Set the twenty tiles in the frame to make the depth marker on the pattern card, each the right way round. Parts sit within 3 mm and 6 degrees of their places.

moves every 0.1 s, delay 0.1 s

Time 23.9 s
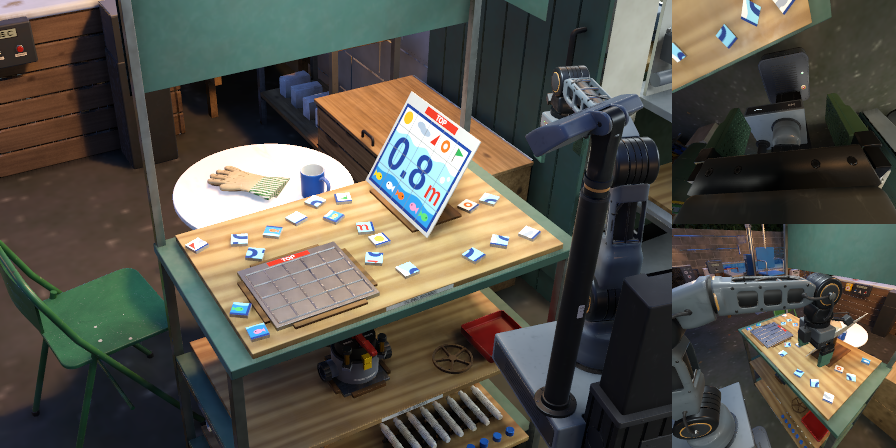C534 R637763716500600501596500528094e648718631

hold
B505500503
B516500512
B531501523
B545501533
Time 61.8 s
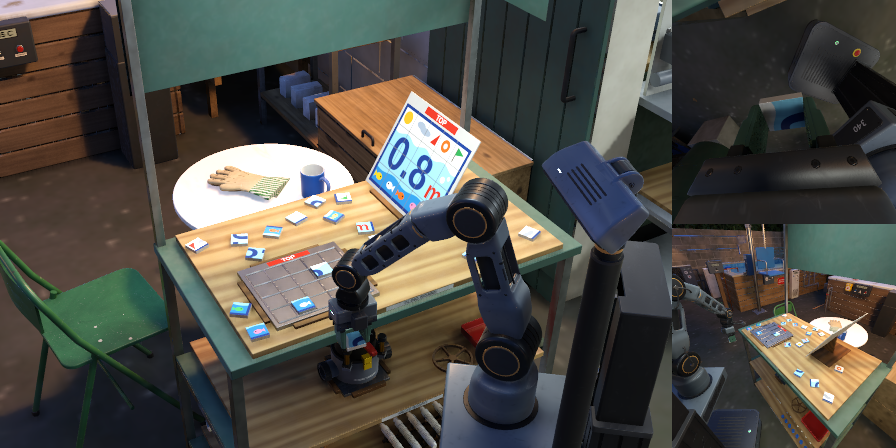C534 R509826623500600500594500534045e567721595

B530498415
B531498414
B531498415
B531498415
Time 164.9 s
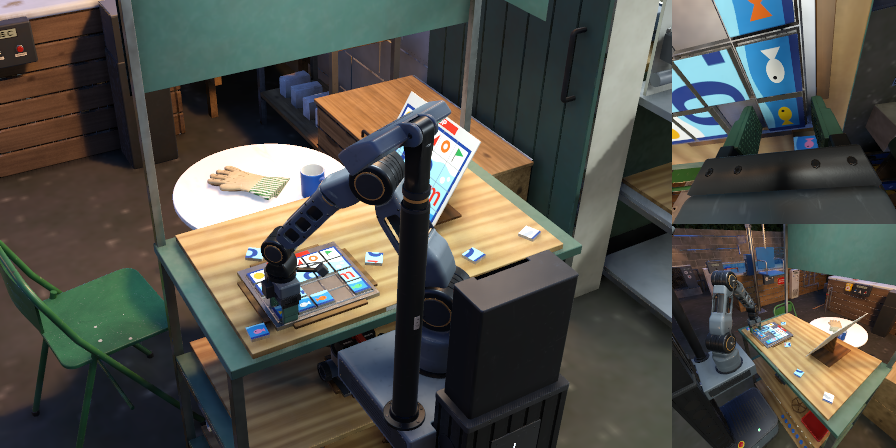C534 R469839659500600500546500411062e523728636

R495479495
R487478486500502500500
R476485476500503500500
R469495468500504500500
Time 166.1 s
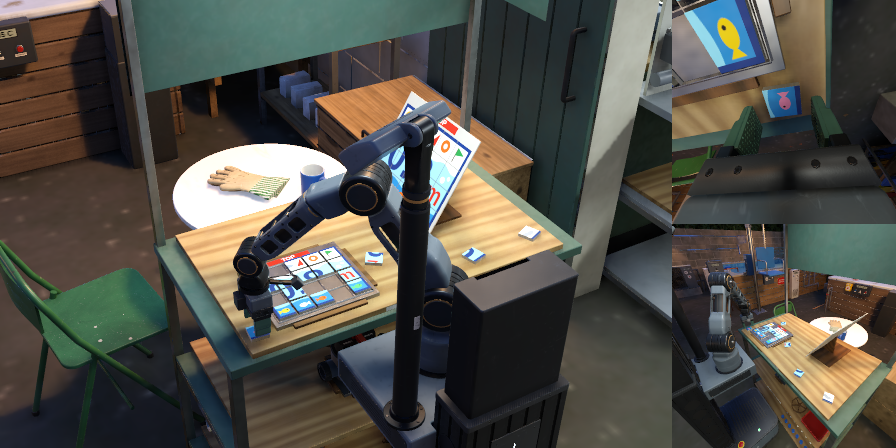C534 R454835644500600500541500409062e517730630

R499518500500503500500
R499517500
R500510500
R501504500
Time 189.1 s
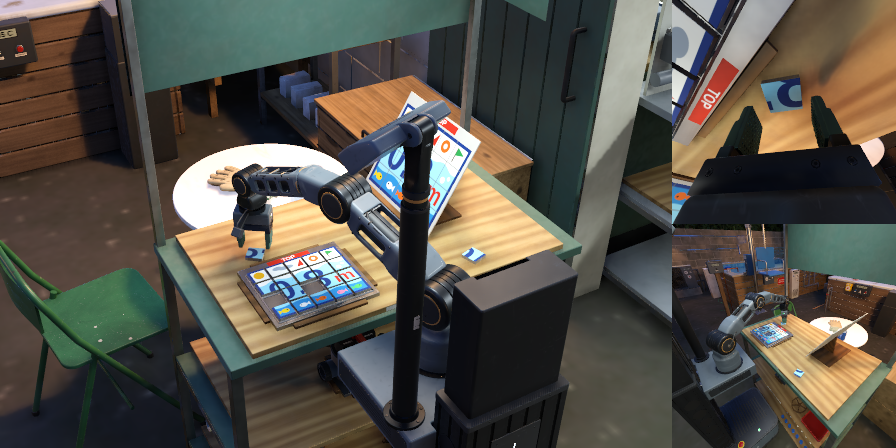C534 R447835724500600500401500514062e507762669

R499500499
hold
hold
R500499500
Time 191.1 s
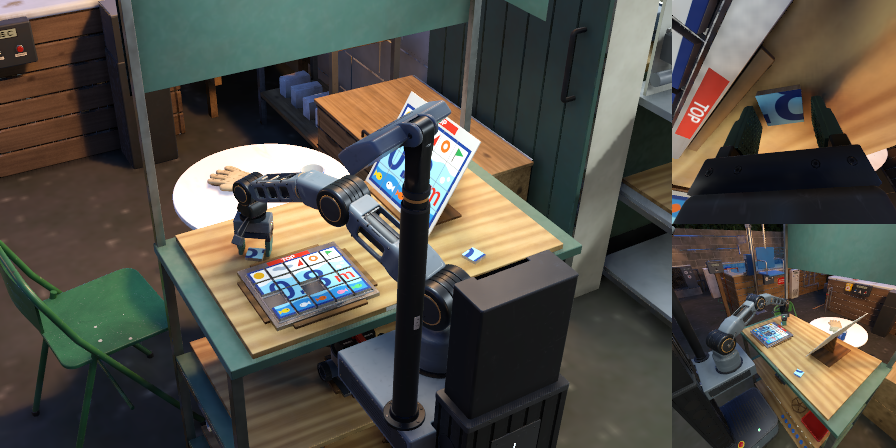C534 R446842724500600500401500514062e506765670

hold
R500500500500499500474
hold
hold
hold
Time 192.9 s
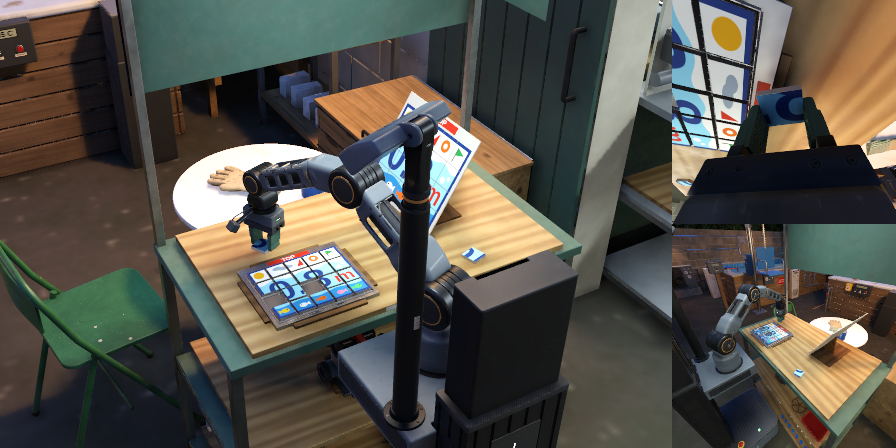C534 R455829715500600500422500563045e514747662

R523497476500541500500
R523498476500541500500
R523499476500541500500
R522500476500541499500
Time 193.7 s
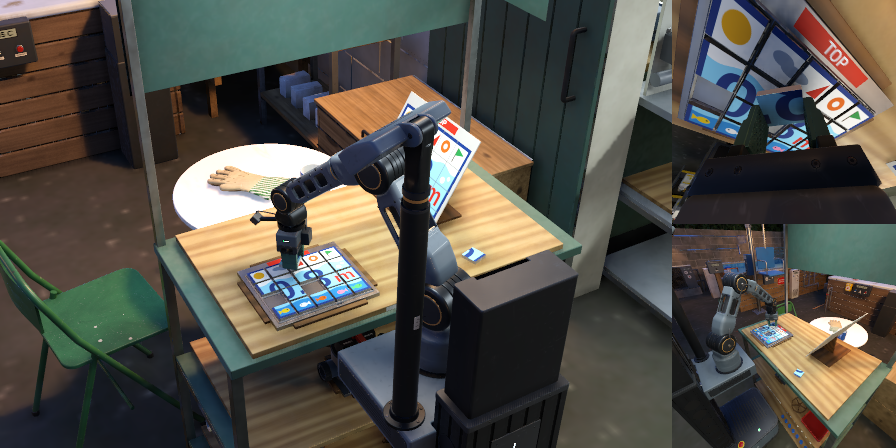C534 R474828695500600501533499595045e527729649

R522505476500542500500
R520509479500538500500
R517513483499530500500
R511512489499519500500
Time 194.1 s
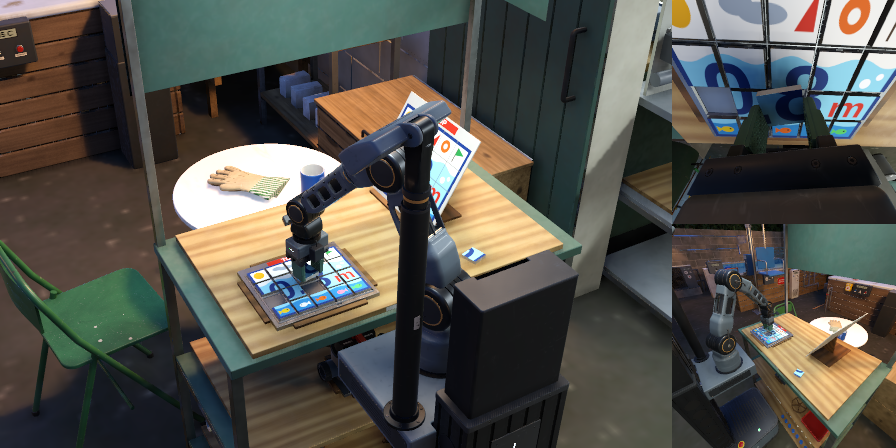C534 R484831685500600501580500561045e533725643

R505507495
R501502499500502500500
hold
hold
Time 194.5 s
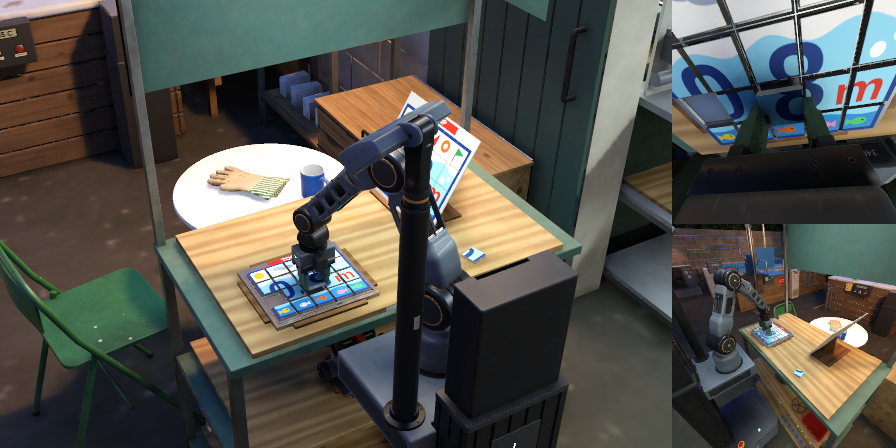C534 R487834682500600500589500546045e533725643

R500503499
R500507498
R500509498
R500507499
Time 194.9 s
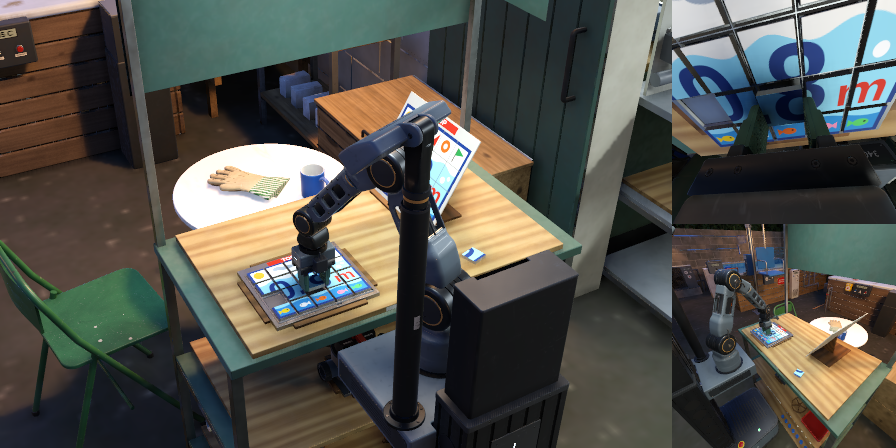C534 R487835682500600500589500546045e533725643

hold
R500501500
hold
hold
R500500500500500500517
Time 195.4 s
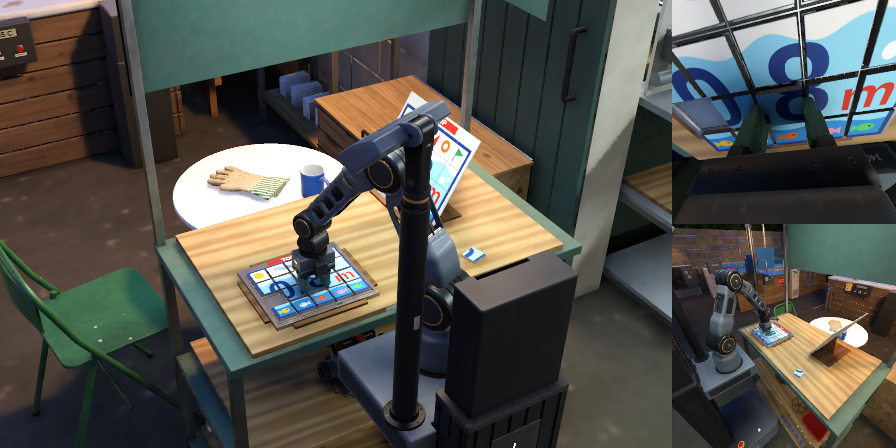C534 R487837681500600500589500546045e532726644

hold
hold
hold
hold
hold
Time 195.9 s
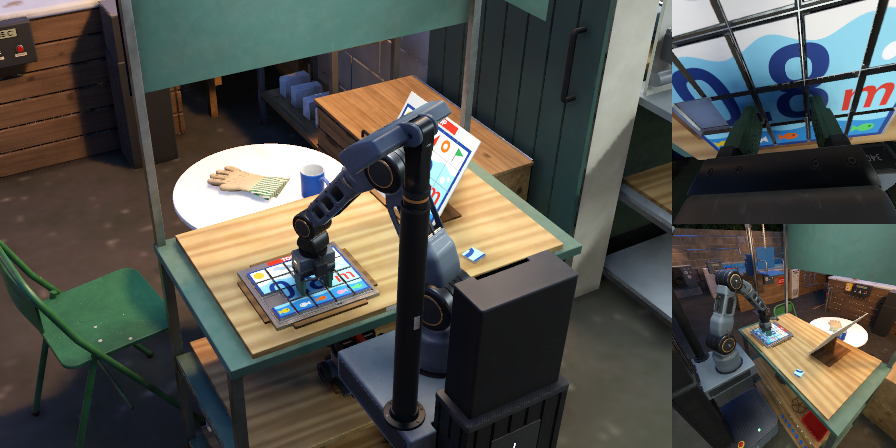C534 R486837681500600500589500546062e532726644

R501498501
R501490501
R503482501
R516479506500499500500
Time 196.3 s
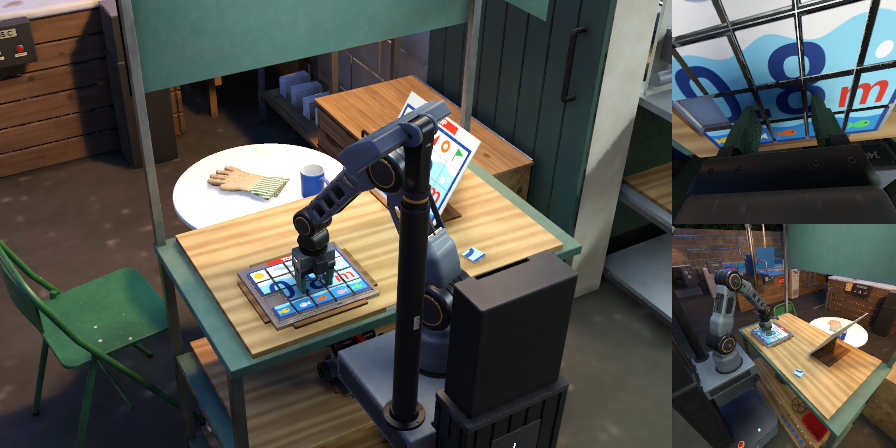C534 R487835682500600500589500546062e533725643

R532482511500497500500
R546487516500496500500
R552492518500496500500
R554496520500497499500
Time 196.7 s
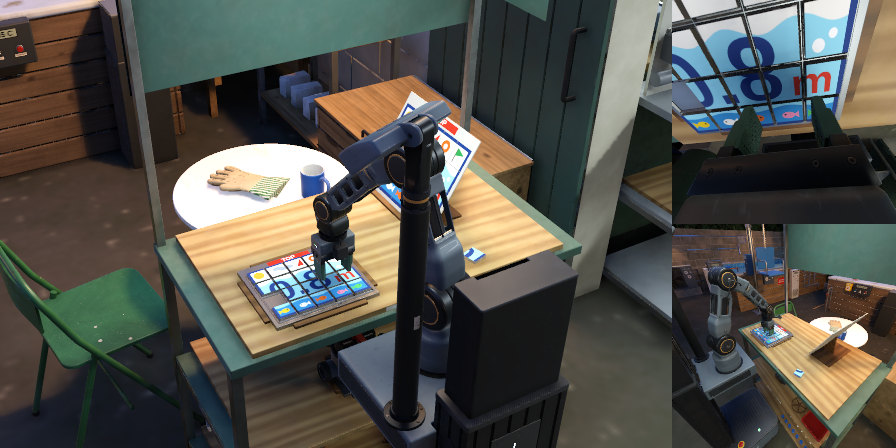C534 R501828687499600500587500550062e542721640

R554497520500496499500
R554498520500496499500
R554498519500496500500
R554499520500496500500
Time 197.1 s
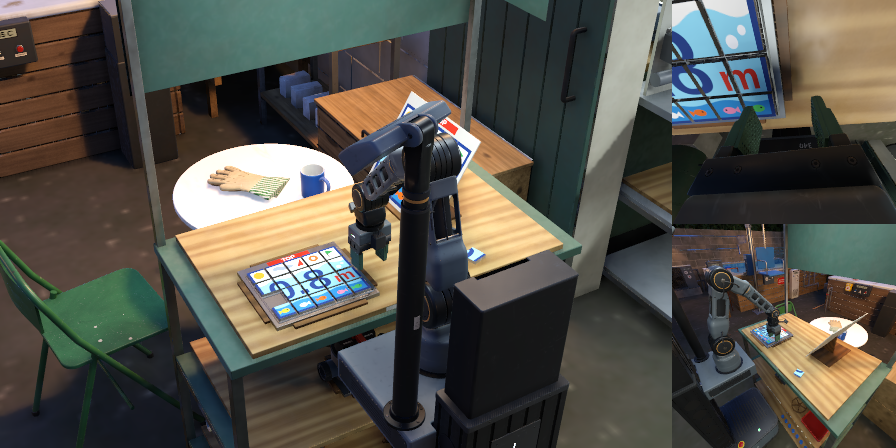C534 R524827695500600500584500554062e550720638

R554500520501496499500
R554501521501496499500
R554502521500496499500
R555503521500496499500
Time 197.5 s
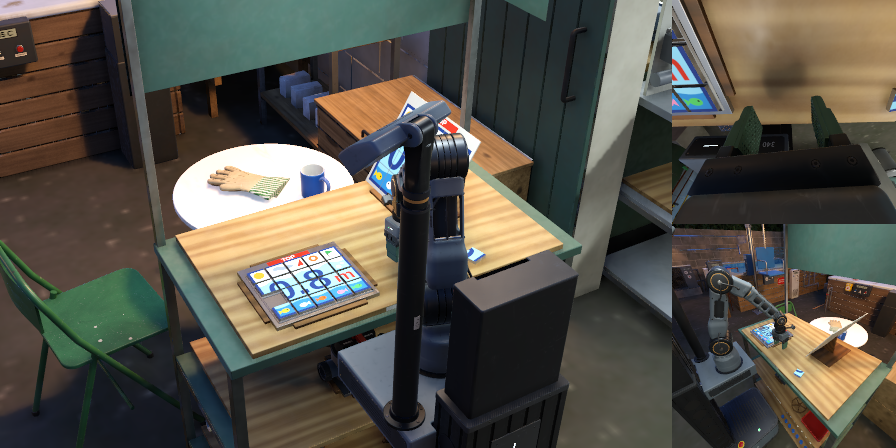C534 R547826704499600500581501559062e556720640

R555504520500496499500
R555504520500496499500
R554506520500496499500
R554508521501496499500
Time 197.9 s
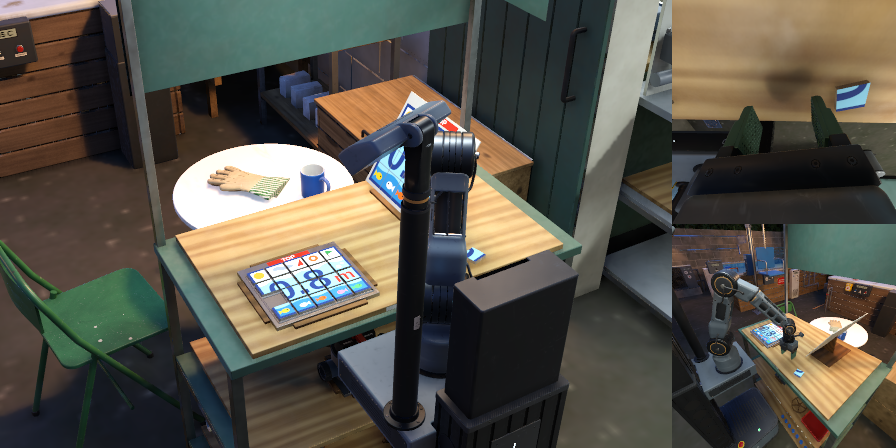C534 R570828712500600500577501564062e562722647

R552511520501496500500
R543514516500497500500
R531516512500498499500
R516511507
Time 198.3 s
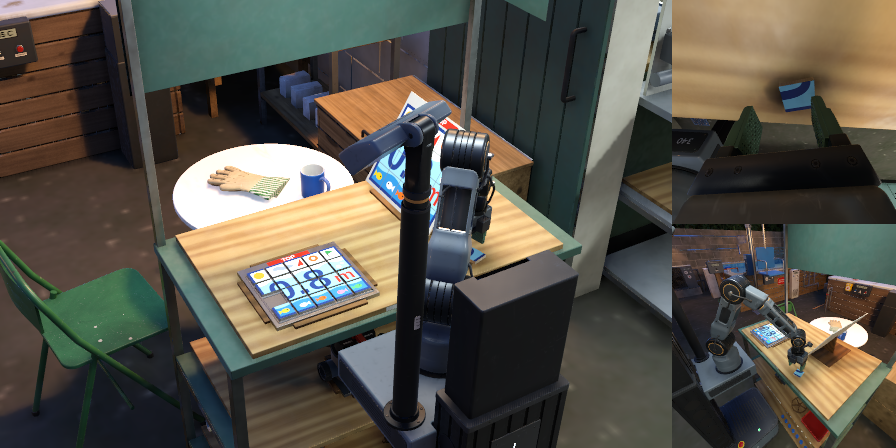C534 R590833719499600500574501567062e570727657

hold
R500501500
hold
hold
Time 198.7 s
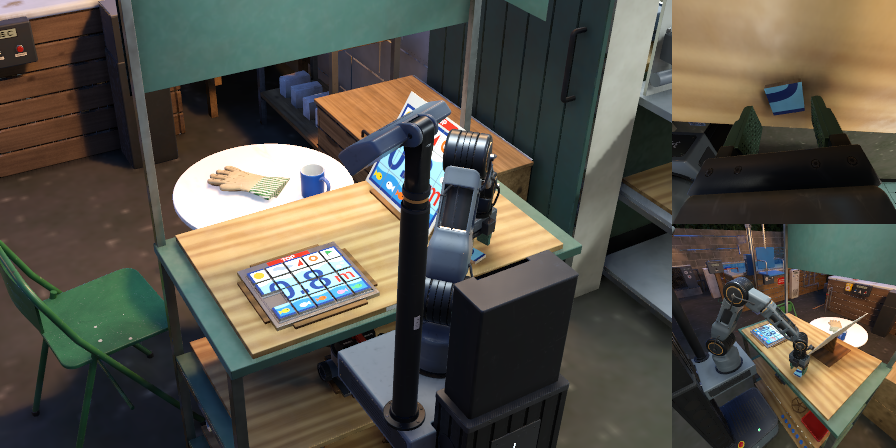C534 R592835720500600500573500568062e572729659

hold
R500509502500499500500
R501518503500498500500
R501517503
R501510501500499500500
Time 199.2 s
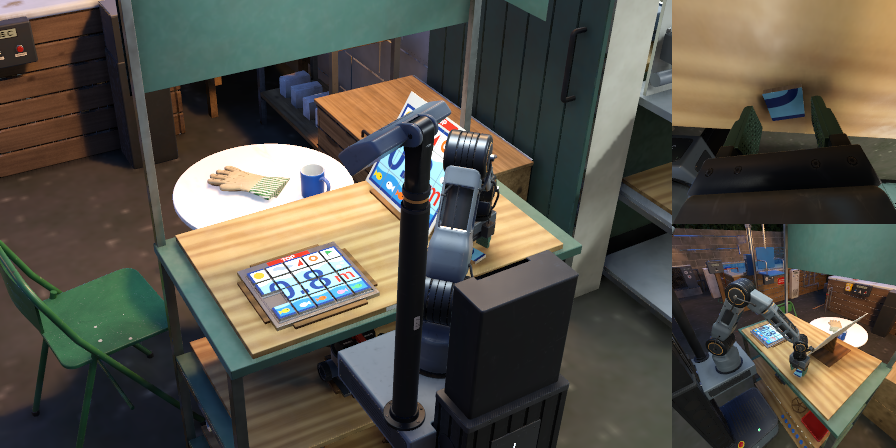C534 R592839721500600500572500569062e573730662

R501504500
R500502500
R500500500
hold
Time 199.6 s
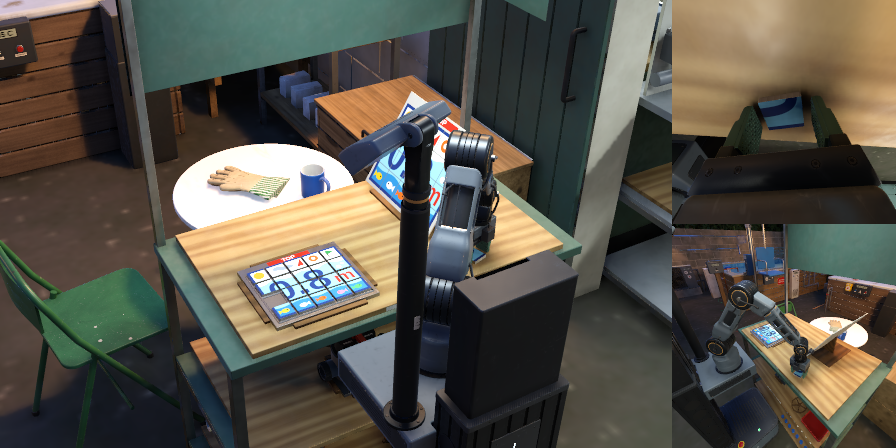C534 R592841721500600500572500570062e574731664

hold
hold
R500500500500500500474
hold
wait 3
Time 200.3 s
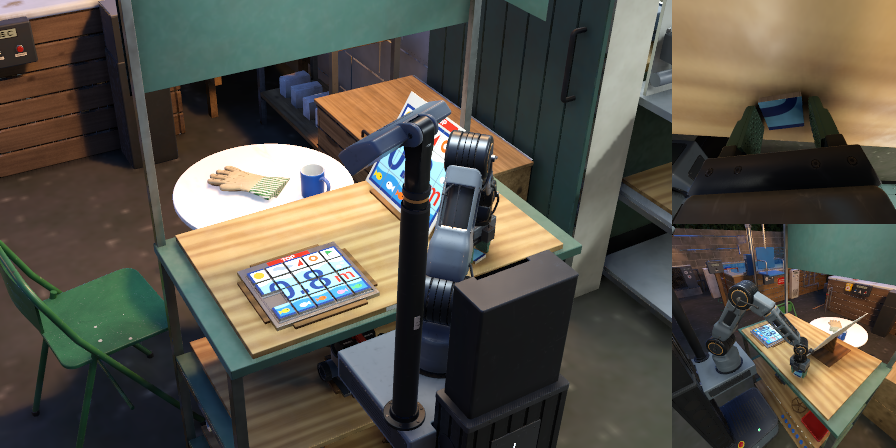C534 R592841721500600500572500570053e574731664

hold
R499500500
hold
R500493500
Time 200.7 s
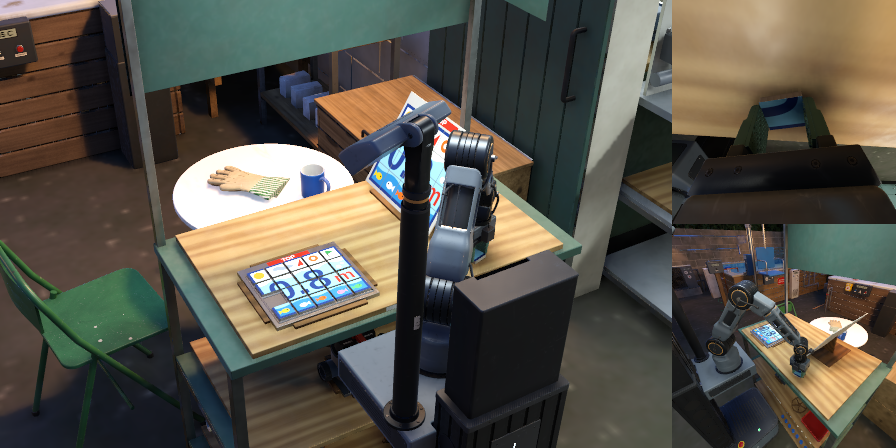C534 R592841721500600500572500570045e574731664

R500480500
R491472496500504500500
R475474490500510500500
R460481485500516500500
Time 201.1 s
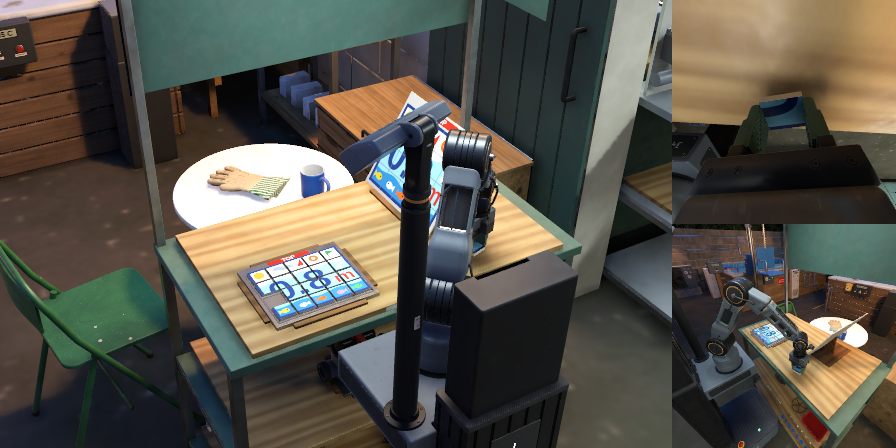C534 R588832719500600500576500565045e570727657

R451486481500520500500
R447490479500522500500
R446493479500523500500
R446495479499523501500
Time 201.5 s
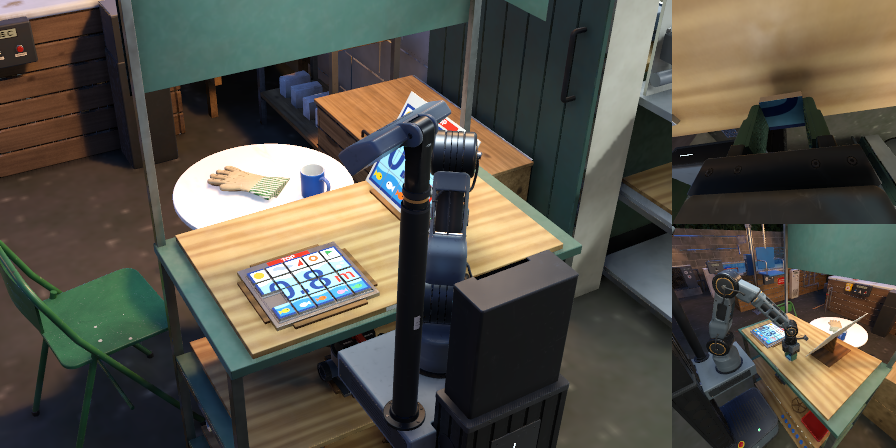C534 R569828712501600501591499542045e563722649

R446495479499523501500
R445496479500523501500
R445497479500522500500
R445498479500522500500
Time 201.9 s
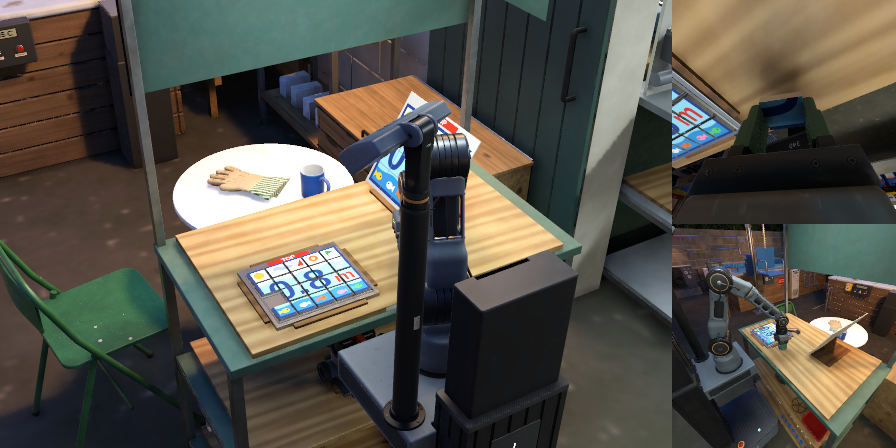C534 R546826703501600501599499510045e557720641

R445499479500523501500
R445500479500523501500
R445501479500523501500
R445501480500523501500
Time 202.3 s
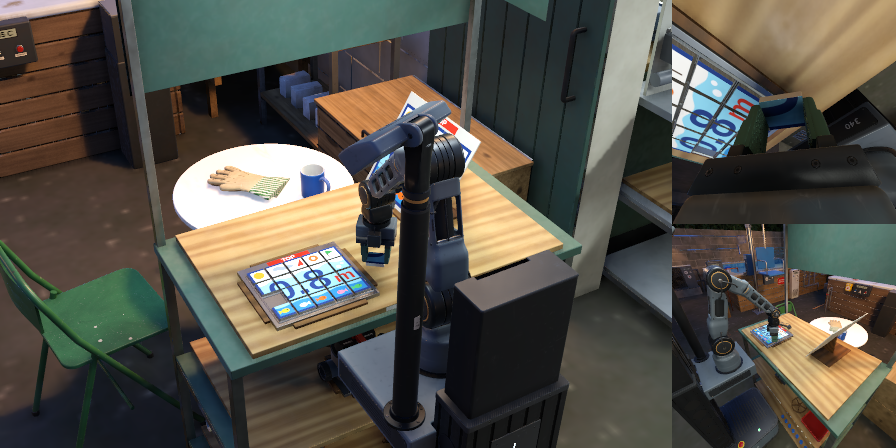C534 R523825694501600501597499477045e552719637

R445502480500523501500
R444503479500522501500
R444504479500522500500
R445504480499523500500
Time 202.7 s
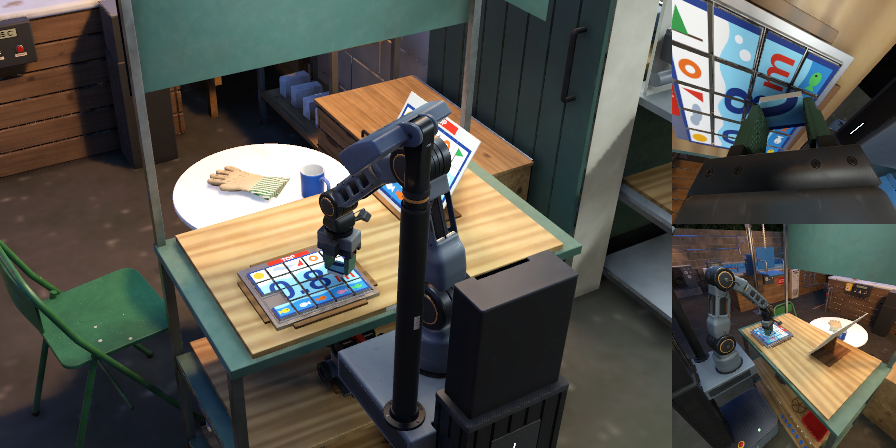C534 R500826685501600501585500447045e545720638

R445505480500523501500
R445507480500523501500
R445509479500523501500
R451512482500520501500
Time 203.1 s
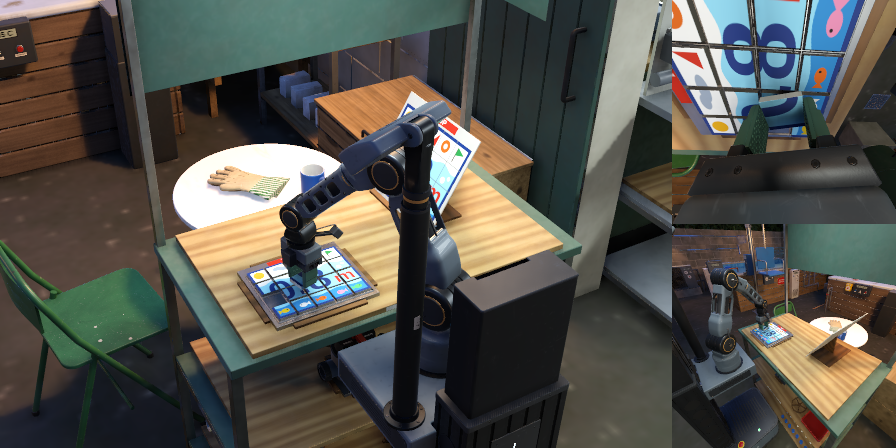C534 R477828676501600500563500422045e533724640

R461515486500515501500
R475513491500510501500
R489507497
hold
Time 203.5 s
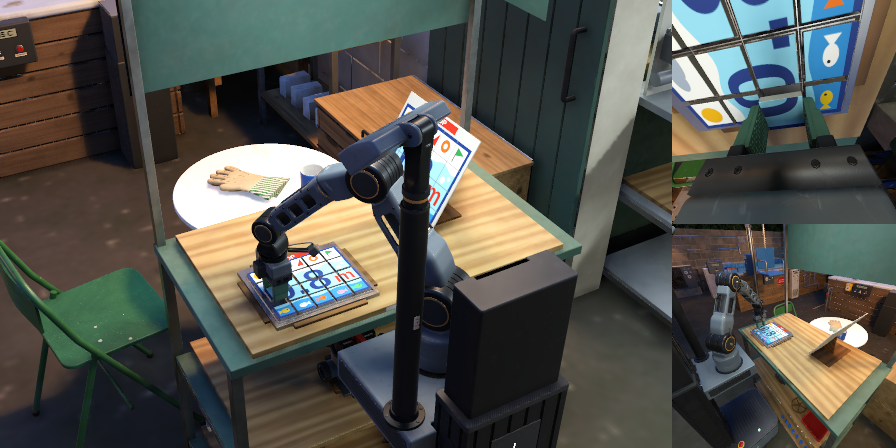C534 R463834671500600500546500411045e521730641

R500500501500500500500
hold
hold
hold
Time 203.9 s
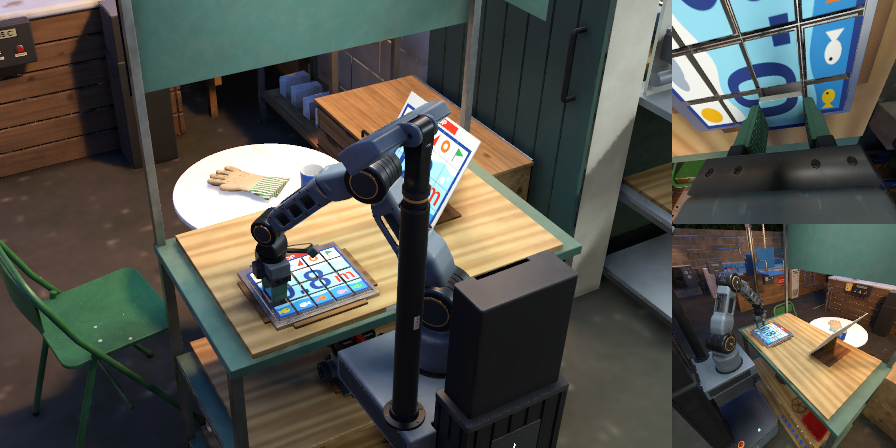C534 R463834671500600500546500411045e521730641

R501504499
R501509498
R500510499
R499507500
R500504500
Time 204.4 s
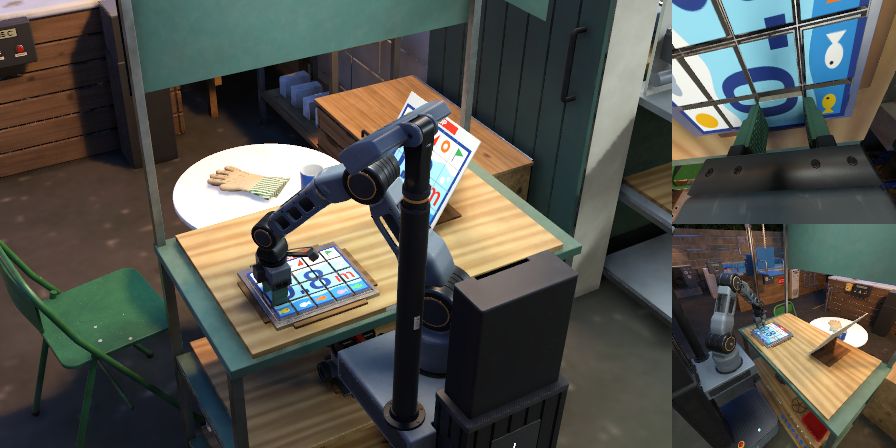C534 R463837671500600500546500411045e519731642

hold
hold
hold
R500500500500500500535
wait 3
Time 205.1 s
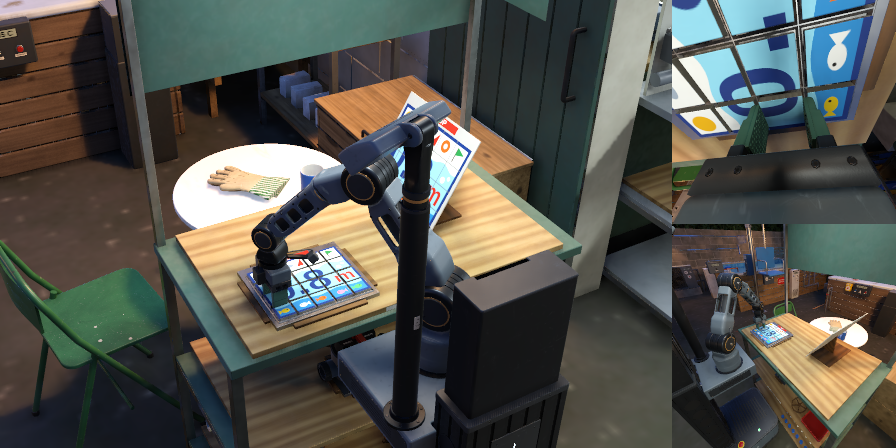C534 R463838671500600500546500411045e519731642

hold
hold
hold
hold
